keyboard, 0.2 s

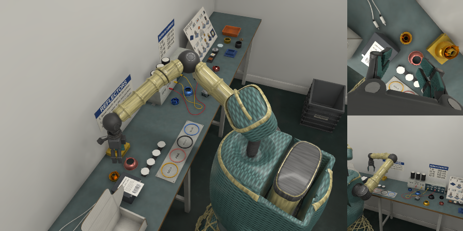R -333 1134 816, -6 100 -6, -2 6 100, 72. Base. Camera 1322, -3 72 69, 100 5 0

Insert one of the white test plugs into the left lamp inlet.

> a31 f21 s45 i2 q8 l1
